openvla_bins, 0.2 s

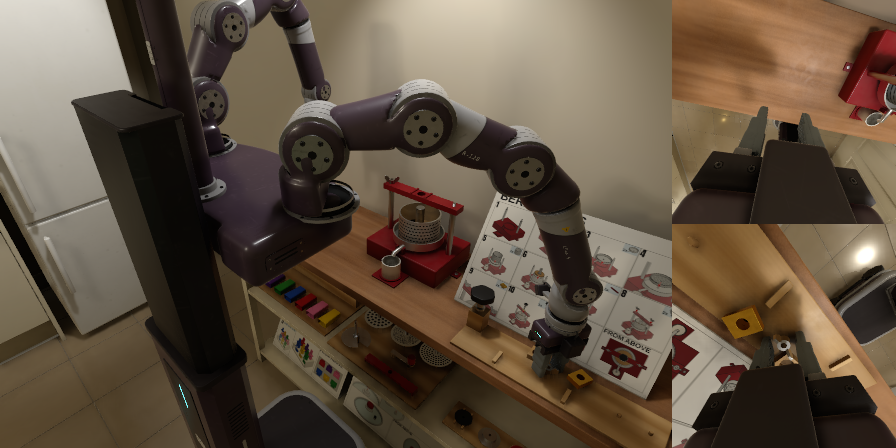R 436 293 851, 4 85 53, -97 16 -17, 33. L -42 -174 1238, 5 84 54, 74 33 -59, 45. Base. Camera 1539, -4 -85 -53

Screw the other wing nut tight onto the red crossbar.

128 128 128 128 128 128 25 128 128 128 128 128 128 122 128 128 128
